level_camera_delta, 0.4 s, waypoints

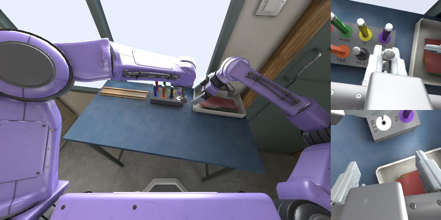R 163 408 420, -44 87 23, 32 -9 94, 93. L 83 375 453, 10 79 60, 99 0 -17, 15. Base. Head 0 52. Camera 517, 0 79 62, 100 0 0

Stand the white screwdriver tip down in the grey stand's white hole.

R500500500 L500508501500500500485 B500500500 E499501
